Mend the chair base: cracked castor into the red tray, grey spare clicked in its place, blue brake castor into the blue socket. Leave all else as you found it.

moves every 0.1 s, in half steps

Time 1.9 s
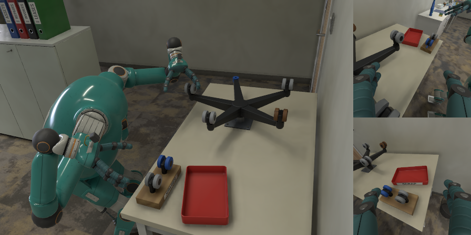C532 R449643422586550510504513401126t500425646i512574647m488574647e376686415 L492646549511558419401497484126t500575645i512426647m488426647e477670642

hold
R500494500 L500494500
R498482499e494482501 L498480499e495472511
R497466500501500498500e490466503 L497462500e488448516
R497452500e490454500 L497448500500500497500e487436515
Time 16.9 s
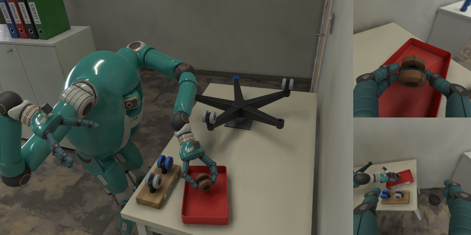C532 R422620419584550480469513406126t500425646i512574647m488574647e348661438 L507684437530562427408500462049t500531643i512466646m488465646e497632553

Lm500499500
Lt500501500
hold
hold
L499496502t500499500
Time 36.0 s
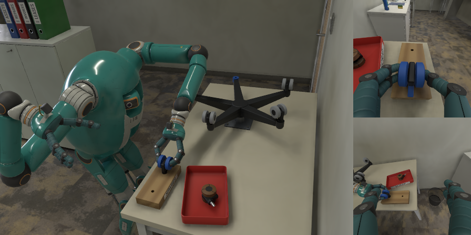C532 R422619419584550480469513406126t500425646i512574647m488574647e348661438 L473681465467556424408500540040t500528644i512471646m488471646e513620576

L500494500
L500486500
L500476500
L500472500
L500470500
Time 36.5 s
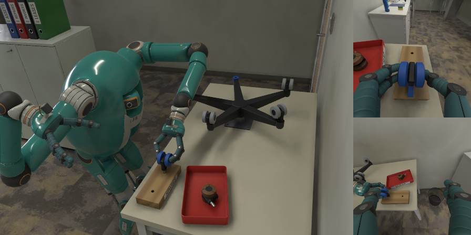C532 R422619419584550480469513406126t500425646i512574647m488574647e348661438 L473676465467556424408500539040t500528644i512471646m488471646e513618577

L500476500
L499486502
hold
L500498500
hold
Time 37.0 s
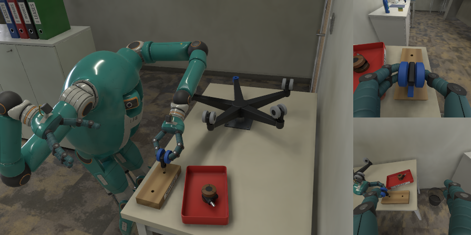C532 R422620419584550480469513406126t500425646i512574647m488574647e348661438 L473673465467556424408500540040t500528644i512471646m488471646e513616578

hold
L503484510500498500500e501478508
L508466523500496500500e503458522
L517450547500494500500e506438546
L525444571500492500500e508434570
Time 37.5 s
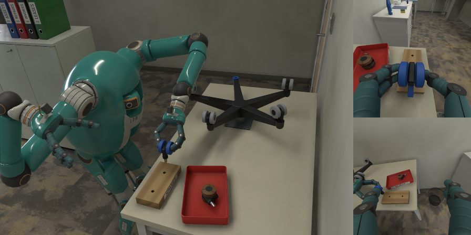C532 R422619419584550480469513406126t500425646i512574647m488574647e348661438 L476665473470556423407500536040t500528644i512471646m488471646e514608583

L530444584500488500500e508440588
L534452589503486500500
L537456589501484498500
L538460590501482498500
L543468591500482500500
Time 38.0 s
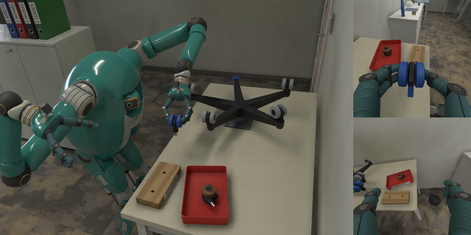C532 R422620419584550480470513406126t500425646i512574647m488574647e348661438 L486653497483556419402501522040t500528644i512471646m488471646e515597610

L545472590500480500500e482482609
L550478591502478501500e475484605
L550482591501478498500e466486604
L553486591501478498500
L557488589500476500500
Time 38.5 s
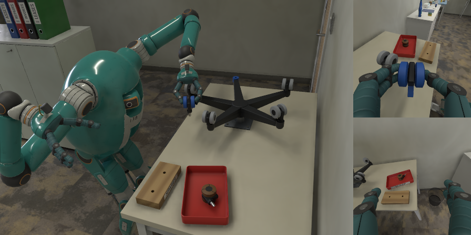C532 R422619419584550480470513406126t500425646i512574647m488574647e348661439 L500647521500557418400502501040t500528644i512471646m488471646e507594639

L558494587500476500500
L559496585500476500500
L560498587500474500500
L562498585501474498500
L563498583501474498500t500458477m500538484
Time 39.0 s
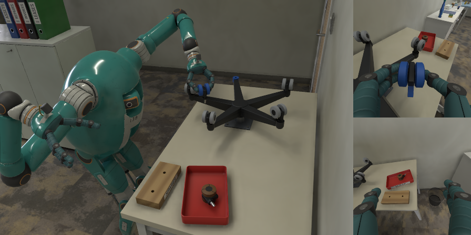C532 R422619419584550480469513406126t500425646i512574647m488574647e348661439 L517646545520556420403502478040t500528644i512471646m488471646e493597662

L564498582502474501500
L564498582502476501500
L566498583501476498500
L567500584501474498500
L566498583500474500500
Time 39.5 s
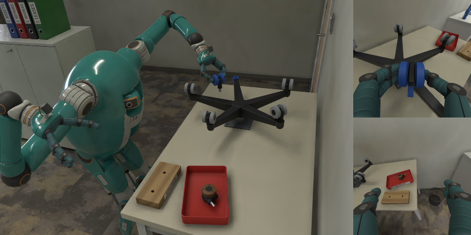C532 R422619419584550480469513406126t500425646i512574647m488574647e348661439 L535646567538557427410502456040t500528644i512471646m488471646e479601674

L567496581500474500500
L567496581500476500500
L565498580500476500500
L565496580503476500500
L562496575503478500500e487510511
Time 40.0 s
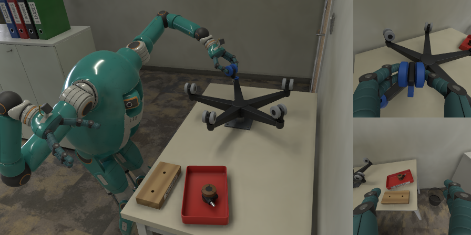C532 R422619419584550480469513406126t500425646i512574647m488574647e348661439 L553645589553558438422503437040t500528644i512471646m488471646e471602679

L554496565500480500500
L536496542500486500500
L519498524500492500500
L508498509
hold
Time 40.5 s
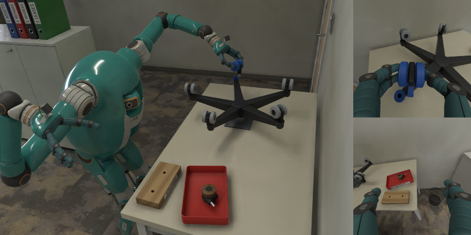C532 R422619419584550480469513406126t500425646i512574647m488574647e348661438 L560645598558557442428502430040t500528644i512471646m488471646e470603680

L500500500
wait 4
L496502522500498500500
L492506544502498501500
L491510553502498501500
L492514551
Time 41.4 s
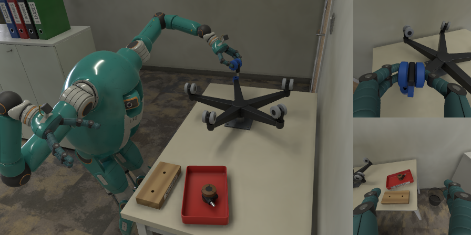C532 R422619419584550480469513406126t500425646i512574647m488574647e348661438 L559646605558558443429503430040t500528644i512471646m488471646e465604682

L495518541
L497518525502498501500
L499518512
L499516504
L499518502
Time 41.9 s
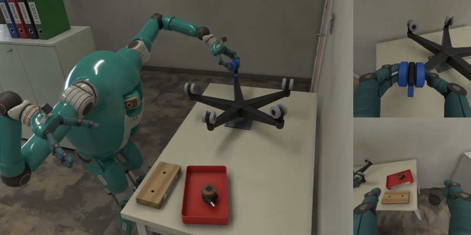C532 R422620419584550480469513406126t500425646i512574647m488574647e348661438 L558651611559559444430503429040t500528644i512471646m488471646e461605684

L500520500
L500514500
hold
hold
hold
L500508500t500458478
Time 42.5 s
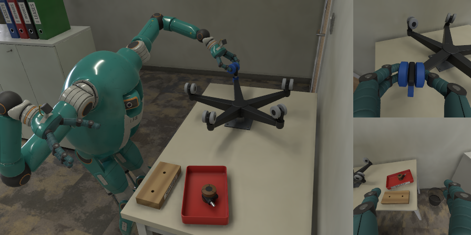C532 R422619419584550480469513406126t500425646i512574647m488574647e348661438 L558654611559559444430503429040t500528644i512471646m488471646e461605683

L500520500
L500528500
L499526502
L499528502
L499534502
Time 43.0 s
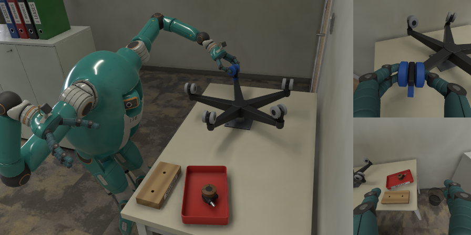C532 R422620419584550480469513406126t500425646i512574647m488574647e348661438 L558657611560557444430503429039t500527644i512470646m488471646e462605683

L500534503t500457476i500537485m500537485
hold
hold
hold
L500518503
